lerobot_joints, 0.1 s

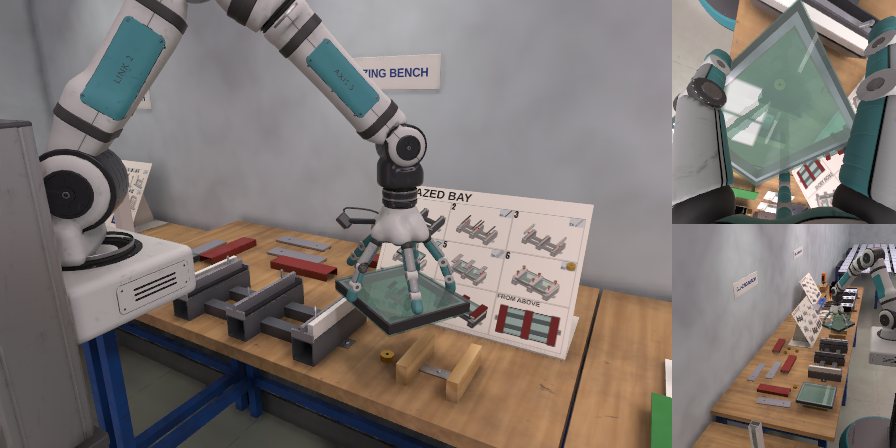R joints 45 26 111 0 43 -14, 412 -350 152, 0 0 -100, 86 -51 0, 158, tips 0 -95 145, 112 -36 130, 53 75 145, -53 75 145, -106 -34 135. Torso joints 753. Base. Camera -305 -687 512, 80 52 -30, 54 -84 -2
{"j1.pos": 44.9, "j2.pos": 25.6, "j3.pos": 110.8, "j4.pos": 0.2, "j5.pos": 43.2, "j6.pos": -14.1, "grip.pos": 100, "thumb_x.pos": 0.0, "thumb_y.pos": -94.5, "thumb_z.pos": 144.6, "index_x.pos": 111.6, "index_y.pos": -36.3, "index_z.pos": 129.8, "middle_x.pos": 53.4, "middle_y.pos": 75.2, "middle_z.pos": 145.1, "ring_x.pos": -52.9, "ring_y.pos": 74.6, "ring_z.pos": 145.2, "little_x.pos": -106.5, "little_y.pos": -34.3, "little_z.pos": 134.9, "t1.pos": 752.7, "forward.pos": 0.0, "left.pos": 0.0, "turn_left.pos": 0.0}

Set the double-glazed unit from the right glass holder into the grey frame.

{"j1.pos": 42.9, "j2.pos": 23.2, "j3.pos": 114.3, "j4.pos": 0.0, "j5.pos": 42.9, "j6.pos": -26.9, "grip.pos": 98, "thumb_x.pos": 0.0, "thumb_y.pos": -47.3, "thumb_z.pos": 151.2, "index_x.pos": 111.9, "index_y.pos": -36.4, "index_z.pos": 129.6, "middle_x.pos": 31.9, "middle_y.pos": 38.1, "middle_z.pos": 152.7, "ring_x.pos": -32.2, "ring_y.pos": 38.4, "ring_z.pos": 151.9, "little_x.pos": -110.9, "little_y.pos": -35.4, "little_z.pos": 130.7, "t1.pos": 753.0, "forward.pos": 0.0, "left.pos": -0.1, "turn_left.pos": 0.0}
